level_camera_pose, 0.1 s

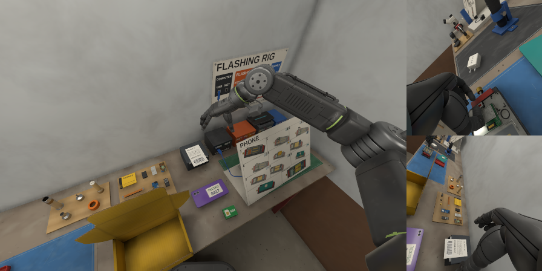R 49 360 377, 0 100 0, -99 0 15, 81, tips 13 -10 103, 18 89 104, 3 90 105, -11 90 102, -24 88 86. L -756 660 -204, 0 100 0, 87 0 50, 5, tips 15 -27 90, 15 -53 92, 6 -36 63, -8 -34 55, -18 -33 50. Base. Camera 1455, 0 72 69, 100 0 0
R512590344500600500401500515081t500500500i500500500m500500500r500500500l500500500 L311665199500600500587500550005t500500500i500500500m500500500r500500500l500500500 B500500500

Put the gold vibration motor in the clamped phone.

L311662199500600500587500550005t500501500i500501500
